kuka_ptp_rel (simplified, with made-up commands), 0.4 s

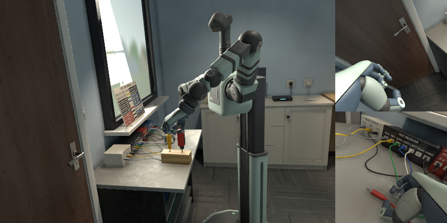R joints 59 70 19 74 -56 -2 -40, 305 -467 13, 14 48 -87, 96 -29 -1, 9, tips 14 24 91, 15 55 92, 5 36 62, -8 33 56. L joints 169 34 -22 107 -7 -26 -39, 478 381 406, -3 -17 -99, -99 16 0, 13, tips 14 -21 91, 14 -58 92, 6 -37 62, -8 -34 56. Torso joints 832. Base. Camera 700 1270 739, -22 -94 -25, -97 25 -8

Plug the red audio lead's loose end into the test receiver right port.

R: PTP_REL {A1 -2.81, A2 -1.73, A3 1.28, A4 -1.92, A5 -0.92, A6 1.13, A7 1.20}
R: GRIP(9.1)
L: GRIP(14.1)
